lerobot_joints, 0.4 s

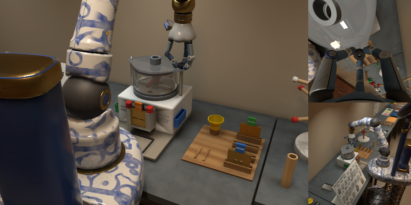R joints 11 20 -13 100 5 61 49, 478 -161 258, 0 0 -100, 27 -96 0, 22, tips 0 -19 145, 16 9 146, -17 11 145. Torso joints 572. Base. Camera -509 -299 654, 85 21 -48, 23 -97 -2
{"j1.pos": 10.5, "j2.pos": 20.2, "j3.pos": -13.0, "j4.pos": 99.6, "j5.pos": 5.1, "j6.pos": 60.9, "j7.pos": 49.2, "grip.pos": 16, "thumb_x.pos": 0.0, "thumb_y.pos": -18.6, "thumb_z.pos": 145.4, "index_x.pos": 15.7, "index_y.pos": 8.8, "index_z.pos": 145.9, "middle_x.pos": -17.2, "middle_y.pos": 11.4, "middle_z.pos": 145.5, "t1.pos": 571.9, "forward.pos": 0.0, "left.pos": 0.0, "turn_left.pos": 0.0}

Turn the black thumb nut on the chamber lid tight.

{"j1.pos": 9.7, "j2.pos": 20.0, "j3.pos": -13.9, "j4.pos": 99.7, "j5.pos": 5.4, "j6.pos": 61.1, "j7.pos": 54.0, "grip.pos": 5, "thumb_x.pos": 0.0, "thumb_y.pos": 7.5, "thumb_z.pos": 129.4, "index_x.pos": -16.3, "index_y.pos": -10.1, "index_z.pos": 119.9, "middle_x.pos": 13.8, "middle_y.pos": -9.7, "middle_z.pos": 121.4, "t1.pos": 572.0, "forward.pos": -0.1, "left.pos": 0.0, "turn_left.pos": 0.0}
